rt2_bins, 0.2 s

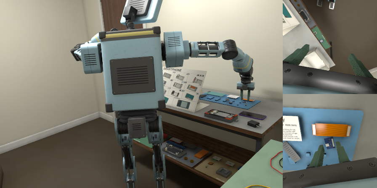R 220 -766 33, 2 0 -100, -52 -85 -1, 33. L 400 163 364, 0 0 -100, 0 100 0, 110. Base. Camera -1405 -126 613, 96 7 -29, 4 -100 -9

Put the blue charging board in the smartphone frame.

0 128 128 121 128 128 128 179 128 128 128 128 128 128 0 128 128 128
